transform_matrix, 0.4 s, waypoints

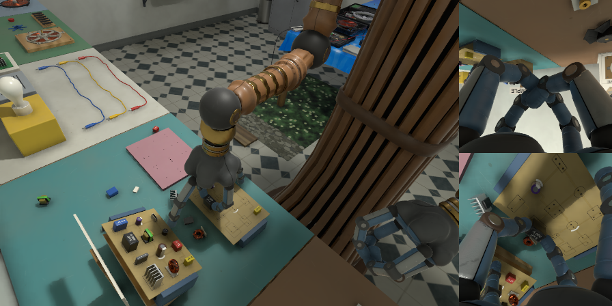R 556 -47 68, 8 0 -100, -16 99 -1, 26, tips 0 -22 178, 116 0 177, 1 24 178, -115 0 177. L 393 275 134, 72 -26 -64, -18 82 -54, 0, tips 0 -3 134, 8 6 151, -2 -6 152, -7 7 152. Base. Camera 765 309 652, -42 -57 -70, -84 54 6
right matrix: -0.984 -0.162 0.075 0.556 -0.163 0.987 0.004 -0.047 -0.075 -0.008 -0.997 0.068; gripper: 0.026; thumb: 0.000 -0.022 0.178; index: 0.116 0.000 0.177; middle: 0.001 0.024 0.178; ring: -0.115 0.000 0.177
left matrix: -0.665 -0.182 0.725 0.393 -0.509 0.820 -0.261 0.275 -0.547 -0.542 -0.638 0.134; gripper: 0.000; thumb: 0.000 -0.003 0.134; index: 0.008 0.006 0.151; middle: -0.002 -0.006 0.152; ring: -0.007 0.007 0.152
base: 0.000 0.000 0.000

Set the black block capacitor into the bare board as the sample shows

right matrix: -0.984 -0.154 0.085 0.557 -0.153 0.988 0.021 -0.046 -0.087 0.007 -0.996 0.066; gripper: 0.011; thumb: 0.000 -0.016 0.175; middle: 0.001 0.013 0.173
left matrix: -0.664 -0.182 0.725 0.393 -0.508 0.821 -0.260 0.275 -0.548 -0.541 -0.638 0.133; thumb: 0.000 0.009 0.162; index: 0.008 -0.002 0.028; middle: 0.001 -0.010 0.027; ring: -0.011 -0.002 0.025
